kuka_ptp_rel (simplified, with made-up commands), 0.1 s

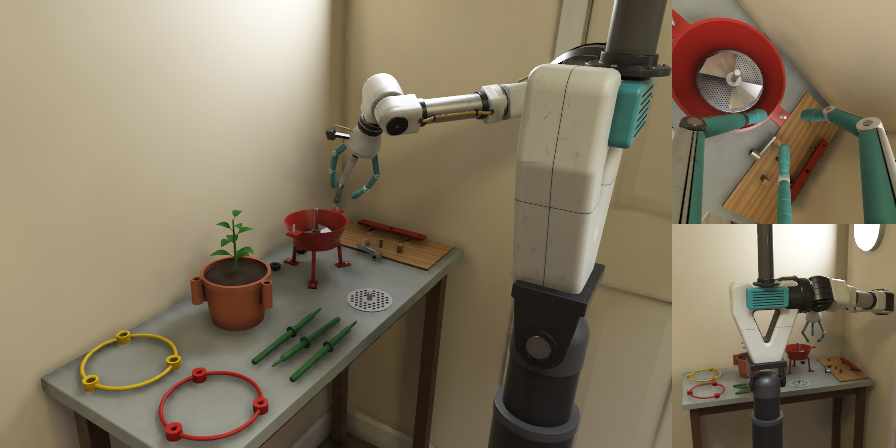R joints 58 70 -71 117 49 -75 128, 601 -414 1007, 43 -16 -89, 16 -96 25, 49, tips 0 -31 200, 27 15 199, -27 16 199. Torso joints 465. Base. Camera -114 751 1488, 49 -78 -38, -84 -54 2

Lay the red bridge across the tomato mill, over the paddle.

PTP_REL {A1 -1.19, A2 1.25, A3 -0.05, A4 -1.77, A5 -0.33, A6 1.84, A7 -0.28}
GRIP(49.7)
